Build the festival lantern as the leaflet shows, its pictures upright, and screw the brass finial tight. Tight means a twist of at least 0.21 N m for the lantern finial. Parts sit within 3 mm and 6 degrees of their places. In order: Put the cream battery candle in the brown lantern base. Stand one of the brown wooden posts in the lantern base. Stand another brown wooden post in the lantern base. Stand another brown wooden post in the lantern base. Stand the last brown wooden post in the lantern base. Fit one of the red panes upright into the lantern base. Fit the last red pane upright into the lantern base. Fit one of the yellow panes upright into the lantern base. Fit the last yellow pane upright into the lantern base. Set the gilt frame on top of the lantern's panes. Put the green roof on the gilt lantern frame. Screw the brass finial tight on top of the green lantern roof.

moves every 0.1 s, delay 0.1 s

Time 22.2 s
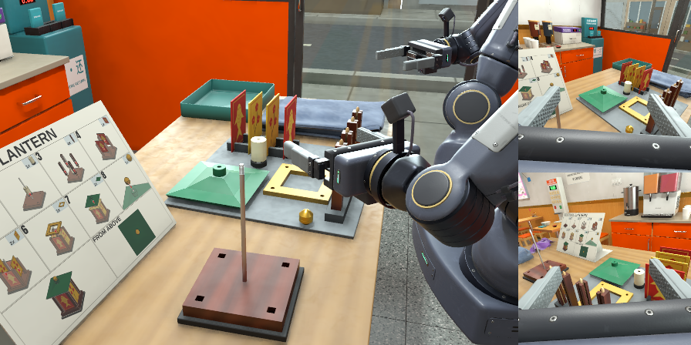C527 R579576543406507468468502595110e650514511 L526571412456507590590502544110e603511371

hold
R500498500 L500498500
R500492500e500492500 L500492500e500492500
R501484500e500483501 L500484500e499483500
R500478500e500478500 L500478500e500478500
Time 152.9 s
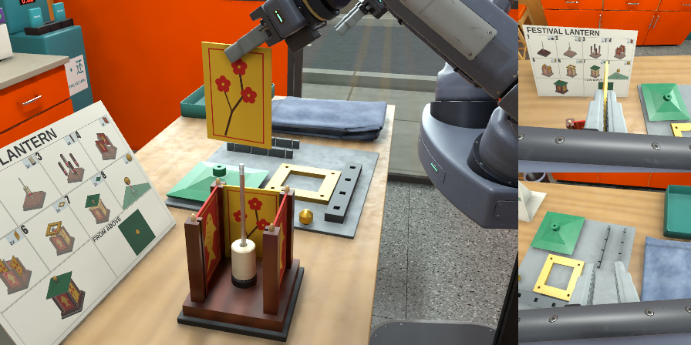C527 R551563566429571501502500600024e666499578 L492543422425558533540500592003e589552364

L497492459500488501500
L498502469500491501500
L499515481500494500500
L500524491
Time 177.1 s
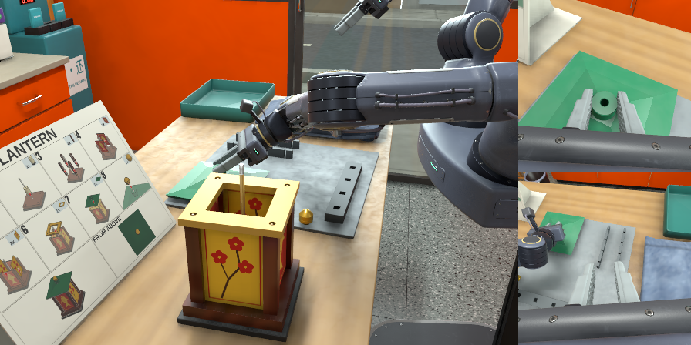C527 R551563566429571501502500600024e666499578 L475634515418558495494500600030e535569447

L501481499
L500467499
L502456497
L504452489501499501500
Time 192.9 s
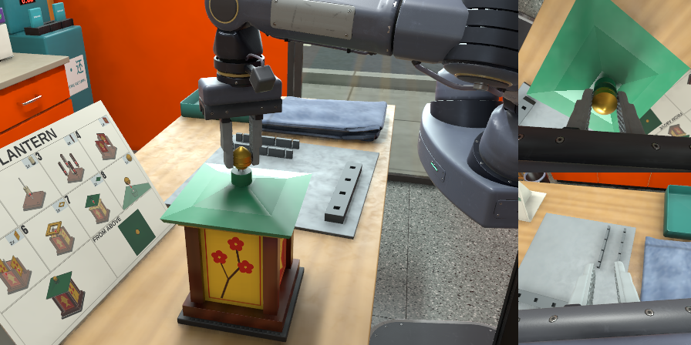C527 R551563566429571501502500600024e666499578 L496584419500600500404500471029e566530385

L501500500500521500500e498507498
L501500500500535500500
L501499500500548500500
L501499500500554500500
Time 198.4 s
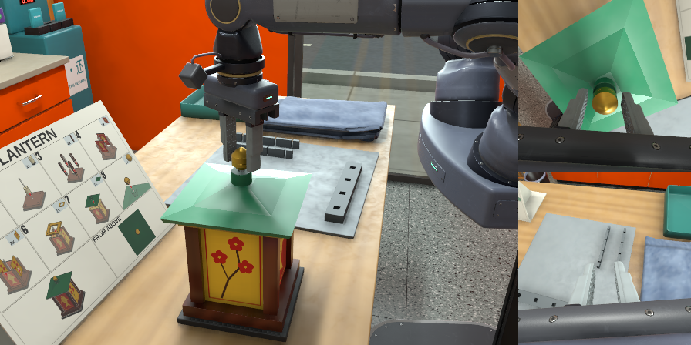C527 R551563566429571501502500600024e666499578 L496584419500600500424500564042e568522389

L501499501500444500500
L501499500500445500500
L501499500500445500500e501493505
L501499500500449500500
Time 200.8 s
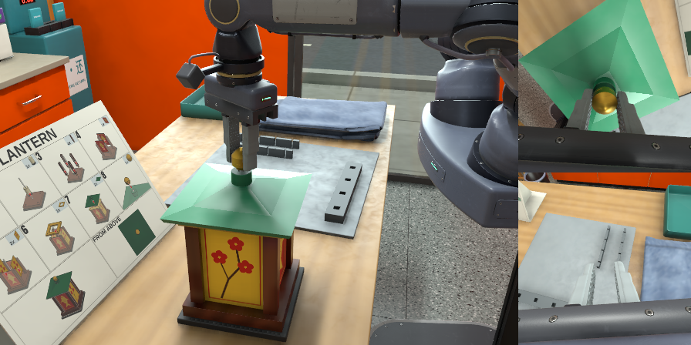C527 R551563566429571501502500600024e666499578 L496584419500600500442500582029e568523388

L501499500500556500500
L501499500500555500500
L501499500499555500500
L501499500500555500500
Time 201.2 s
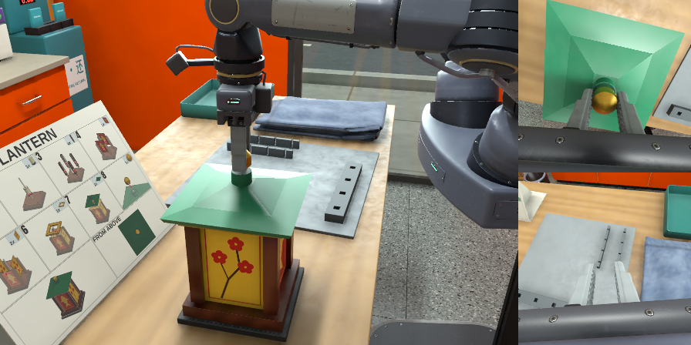C527 R551563566429571501502500600024e666499579 L496584419499600500522500598029e567527386

L501499500500557500500e497513495
L501499500500556501500
L501499500500555501500
L501499500499555501500
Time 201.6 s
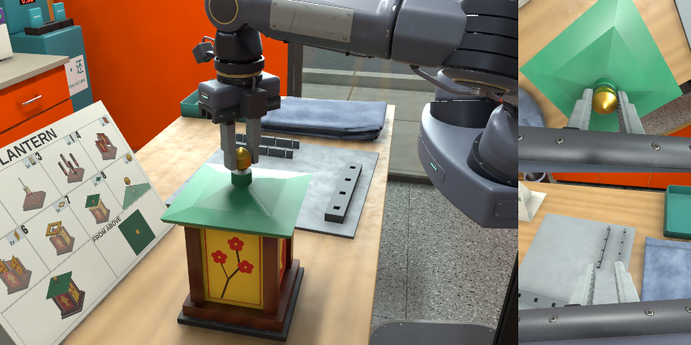C527 R551563566429571501502500600024e666499578 L496584419500600500587500549029e566532384

L501499500499556501500
L501499500500555500500
L501499500500555500500e497510498
L501500500500555500500
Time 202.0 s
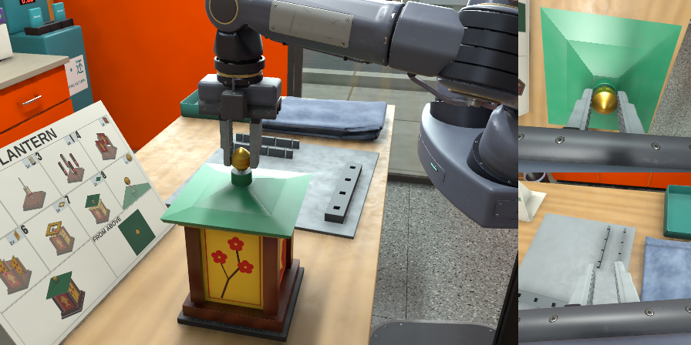C527 R551563566429571501502500600024e666499578 L496584419500600500595501469029e565535383

L501500500499555500500
L501500500500556501500
L501500500500556500500e499509498
L501499500499552500515
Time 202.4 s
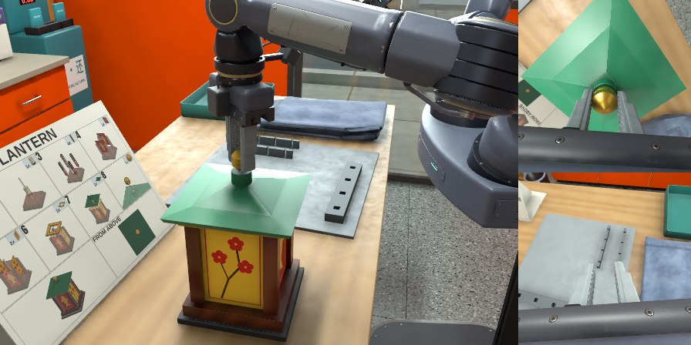C527 R551563566429571501502500600024e666499578 L496585419499600501541501409029e564538383

L501499500500532500513
L501499500500512500500
hold
hold
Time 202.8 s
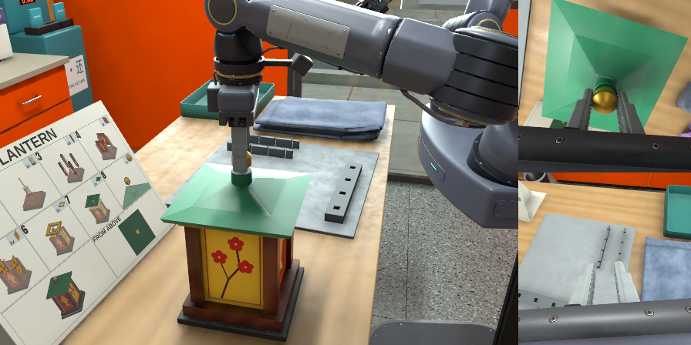C527 R551563566429571501502500600024e666499578 L496585419500600501493501400029e564540382

hold
L501499500
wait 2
L501499500500477500500
L501499500500454500500e502496500
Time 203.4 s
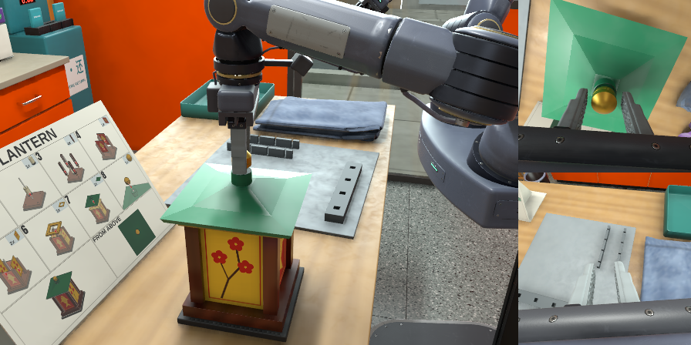C527 R551563566429571501502500600024e666499578 L496585419500600501493500400042e564540382

L501499500500445500500
L501500501500444500500
L501499501500444500500
L501499500500444500500e502495501
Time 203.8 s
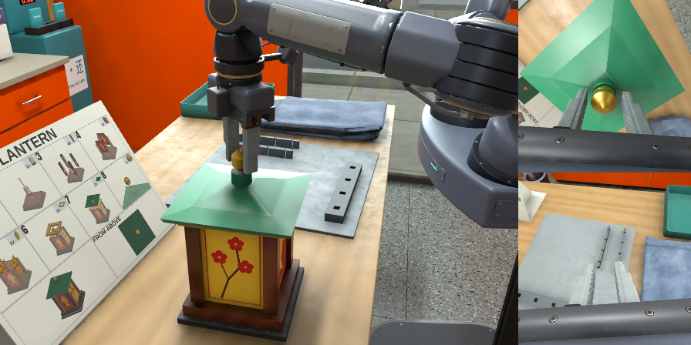C527 R551563566429571501502500600024e666499578 L496585419500600500562500422042e564537383

L501499500501445501500
L501499500501445501500
L501499500500444500500
L501499501500444500500
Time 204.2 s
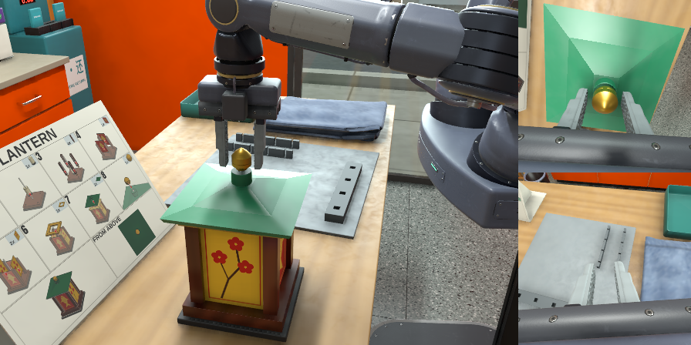C527 R551563566429571501502500600024e666499578 L496585419499600500600501493042e566534383

L501499501501444500500e501494502
L502499500501444500500
L501500499500446500500
L501499500500444500500
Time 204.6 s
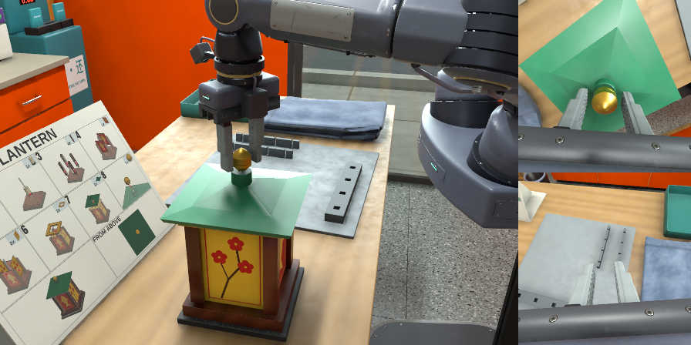C527 R551563566429571501502500600024e666499578 L496585419500600500572500569042e566531385

L501499501500444500500e502492503
L501499500500446500500
L501499500500445500500
L501499500500445500500
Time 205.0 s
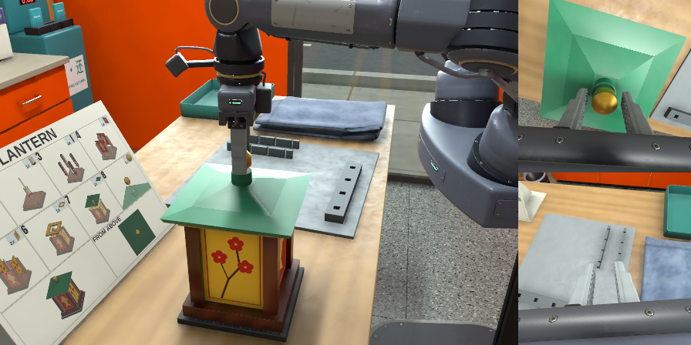C527 R551563566429571501502500600024e666499578 L496585419500600500497500600042e567527386

L501499501500444500500
L501499500500444500500e502493504
L501499500500444501500
L501499500500445500500
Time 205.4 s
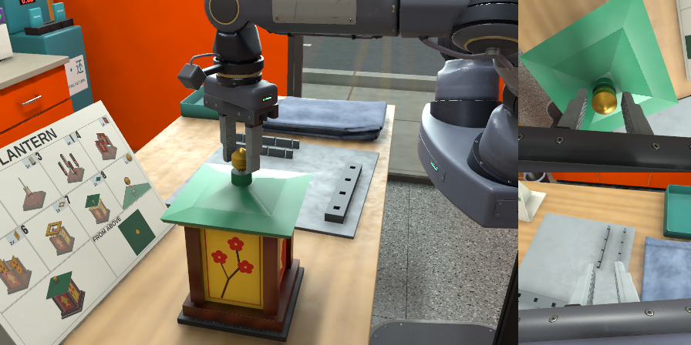C527 R551563566429571501502500600024e666499578 L496585419500600500424500565042e568522389

L501499500500446500500
L501499500501444500500
L502499501501445500500e502492505
L502499500500448500500
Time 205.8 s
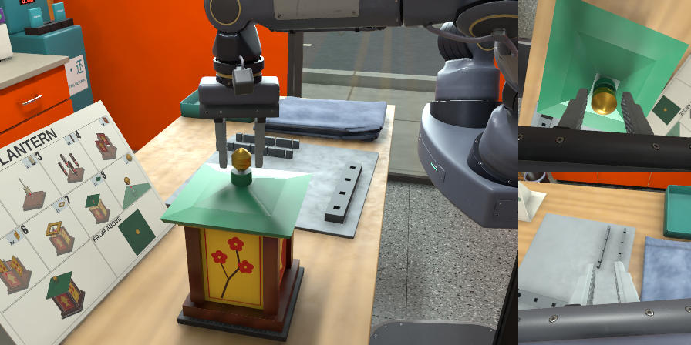C527 R551563566429571501502500600024e666499578 L496585419500600500401500488042e569518391

L501499500500467500500
hold
hold
L501500500500500500476
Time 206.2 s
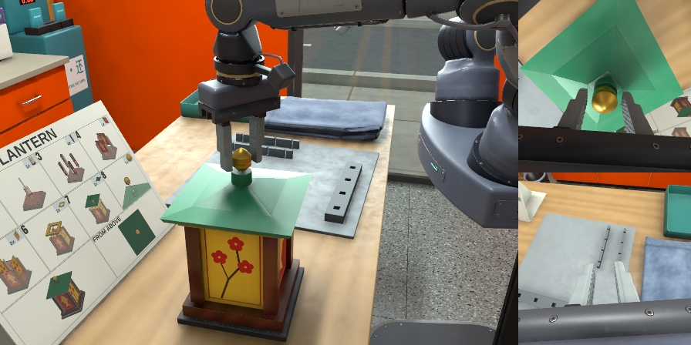C527 R551563566429571501502500600024e666499578 L496584419500600500419500442042e569516393

hold
hold
hold
hold
hold
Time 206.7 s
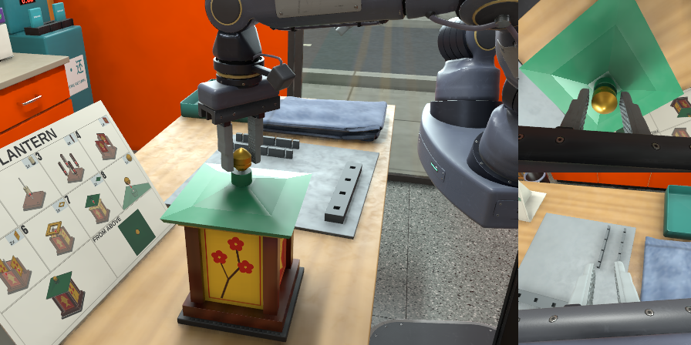C527 R551563566429571501502500600024e666499578 L496585419500600500419500442031e569516393

L501499499500504500500
L501499499500523500500
L501499499499543500500
L501499499499554501500e498511492
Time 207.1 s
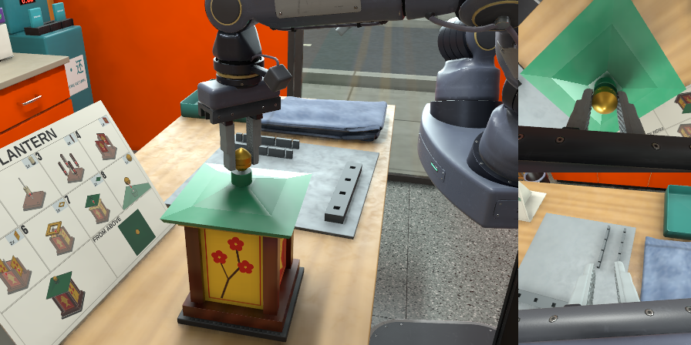C527 R551563566429571501502500600024e666499578 L496585419500600501411500454029e569516393

L501499499500555501500
L501499499500556500500
L501499499500555501500
L501499499500555501500
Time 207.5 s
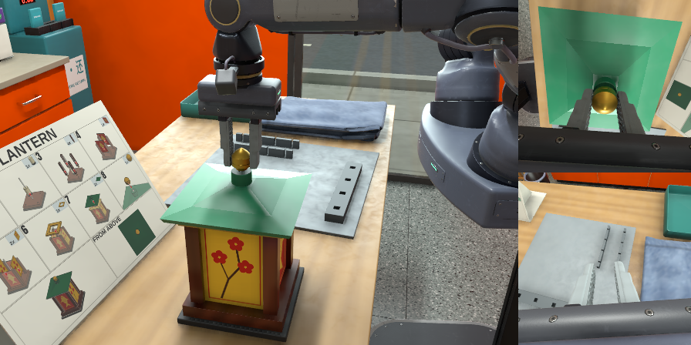C527 R551563566429571501502500600024e666499578 L496585419500600500406500533029e568521390

L501499499499556501500
L500499499499555501500e498511494
L500499500500555500500
L500499500500556500500
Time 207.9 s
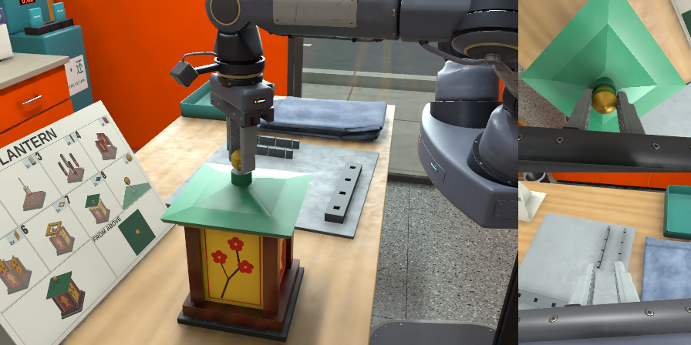C527 R551563566429571501502500600024e666499578 L496585419500600500460500592029e568525387

L500499500500556501500
L500499500500555501500
L500499500500555501500e498511495
L500499500500556501500
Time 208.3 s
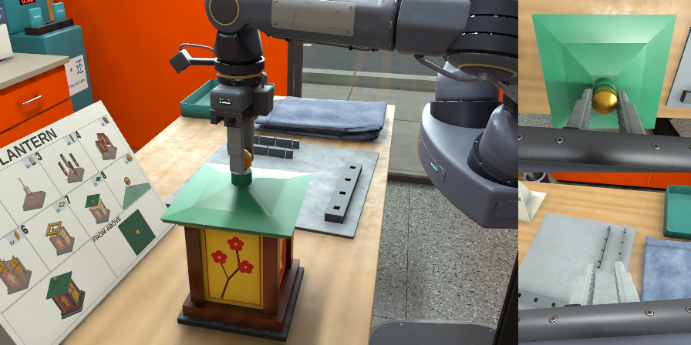C527 R551563566429571501502500600024e666499578 L496585419500600500541500591029e567528386

L500499500500555501500
L500499500500556501500
L501499500500556501500e497510497
L501499500499557501500
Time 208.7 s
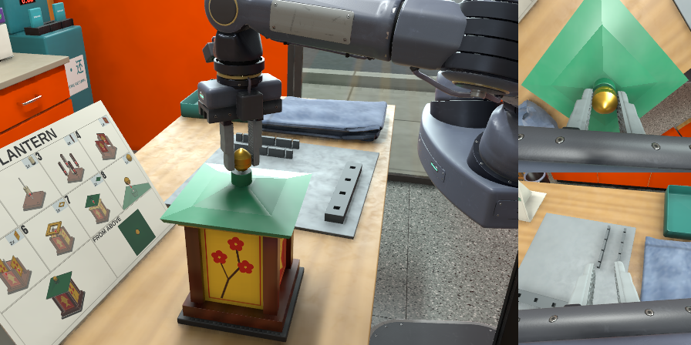C527 R551563566429571501502500600024e666499578 L496585419500600500595500532029e566533384

L501499500500555501500
L501499500500556501500
L501499500500556501500e498509498
L501499500500556501500
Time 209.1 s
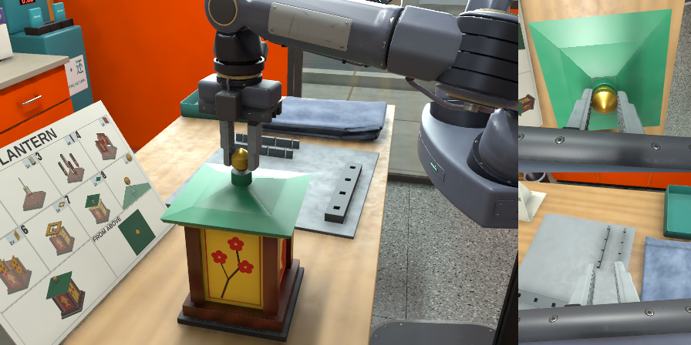C527 R551563566429571501502500600024e666499578 L496585419500600500587500451029e565536383

L501499500500556500500
L501499500500556500500
L501499500500552500515e498508499
L501499500500532500513
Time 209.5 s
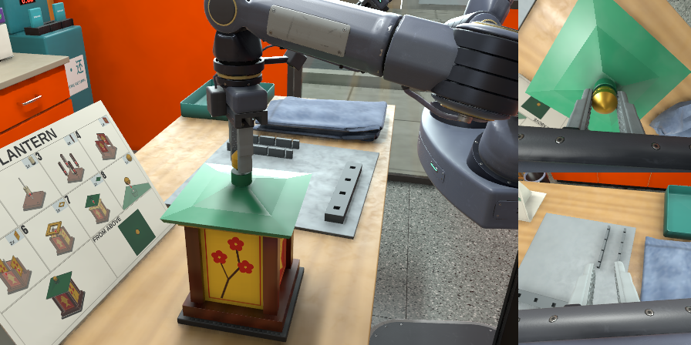C527 R551563566429571501502500600024e666499579 L496585419500600500522501402029e564539383

L501499500500512500500
hold
hold
hold
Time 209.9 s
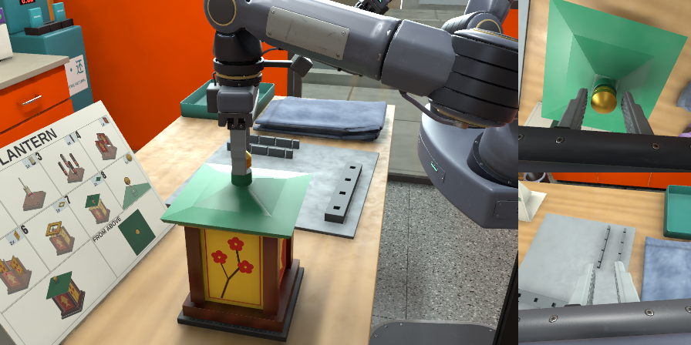C527 R551563566429571501502500600024e666499579 L496585419500600501492501400042e564541382

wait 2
L501499500500477501500
L501499500500454500500
L502499500500445500500e501494501
L501499500500445500500
